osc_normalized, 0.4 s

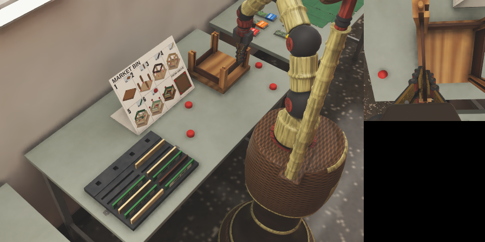R 462 -436 937, 0 0 -100, 99 -15 0, 7. Base. Camera -118 1140 2306, 34 -57 -75, -86 -50 0

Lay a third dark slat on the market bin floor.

[0.001, 0.001, -0.267, 0.000, 0.000, 0.000, 1.00, 0.000, 0.000, 0.000]
